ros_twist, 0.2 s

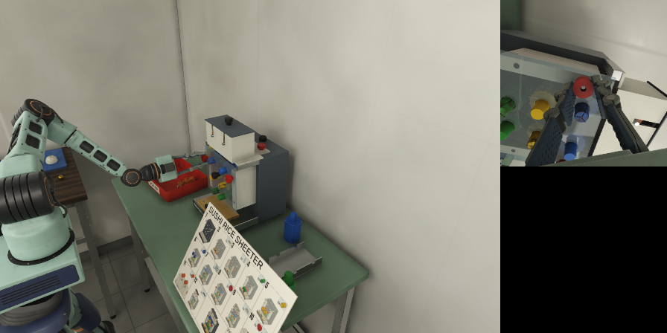R 601 260 241, 100 -1 -1, 1 49 87, 29. Base. Camera 133 -830 841, 48 74 -48, 84 -54 0

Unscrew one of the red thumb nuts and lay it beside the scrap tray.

twist: {linear: {x: 0.000, y: 0.001, z: 0.003}, angular: {x: -2.23, y: 0.01, z: -0.01}}
gripper: {position: 0.023}
cmd_vel: {linear: {x: 0.000, y: 0.000}, angular: {z: 0.00}}
